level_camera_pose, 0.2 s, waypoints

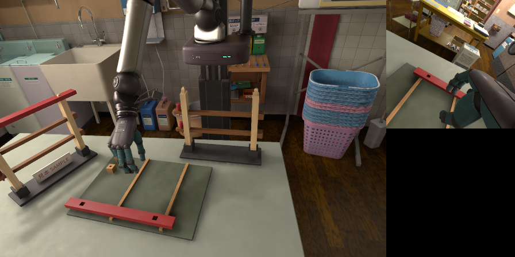R -201 457 525, 16 98 -11, -25 -7 -97, 42, tips 15 18 125, 24 75 125, 6 75 125, -10 40 67, -21 39 59. Base. Camera 590, -4 55 83, 100 8 0
R450614381516598489475493403042t500500500i500500500m500500500r500500500l500500500 B500500500

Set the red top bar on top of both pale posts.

R445620369491600498474495404042t500501500
